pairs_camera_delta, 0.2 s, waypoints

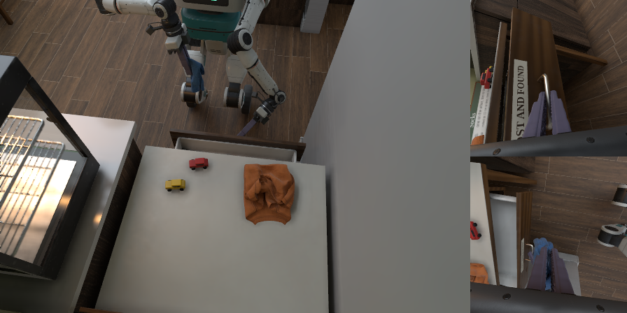R -184 -348 1254, 21 62 75, 14 -78 61, 8. L 16 -87 1431, -69 72 7, 5 -4 100, 9. Base. Camera 1829, 1 -50 -87

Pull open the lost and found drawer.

R: position x=+0 y=-1 z=+0 rotation rx=-0.1 ry=+0.1 rz=+0.1 grip=-3 | L: position x=+2 y=-23 z=+13 rotation rx=+0.8 ry=-0.4 rz=+1.1 grip=-9 | base forward=+0 left=+0 turn_left=+0.0
